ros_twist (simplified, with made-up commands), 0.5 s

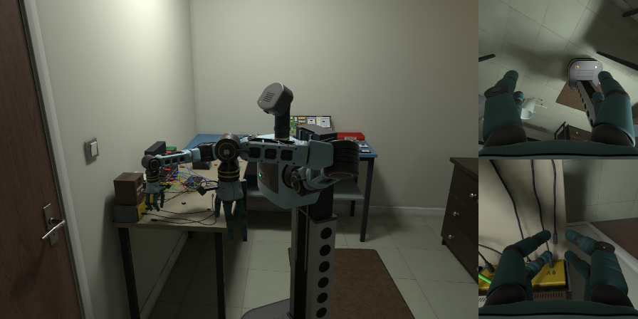R 552 -344 884, -2 1 -100, 54 84 0, 19, tips 19 -18 131, 19 18 131, -19 18 131, -19 -18 131. L 413 359 1130, 0 0 -100, -1 -100 0, 112, tips 19 66 131, 19 -66 131, -19 -66 131, -19 66 131. Base. Camera 678 1172 1600, -32 -89 -31, -94 35 -1

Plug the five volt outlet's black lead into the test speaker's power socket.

right_twist: {linear: {x: -0.001, y: 0.002, z: -0.030}, angular: {x: 0.00, y: 0.00, z: 0.00}}
right_gripper: {position: 0.020}
right_thumb: {thumb_x: 0.000, thumb_y: 0.000, thumb_z: 0.000}
right_index: {index_x: 0.000, index_y: 0.000, index_z: 0.000}
right_middle: {middle_x: 0.000, middle_y: 0.000, middle_z: 0.000}
right_ring: {ring_x: 0.000, ring_y: 0.000, ring_z: 0.000}
left_twist: {linear: {x: 0.000, y: 0.000, z: 0.000}, angular: {x: 0.00, y: 0.00, z: 0.00}}
left_gripper: {position: 0.112}
left_thumb: {thumb_x: 0.000, thumb_y: 0.000, thumb_z: 0.000}
left_index: {index_x: 0.000, index_y: 0.000, index_z: 0.000}
left_middle: {middle_x: 0.000, middle_y: 0.000, middle_z: 0.000}
left_ring: {ring_x: 0.000, ring_y: 0.000, ring_z: 0.000}
cmd_vel: {linear: {x: 0.000, y: 0.000}, angular: {z: 0.000}}
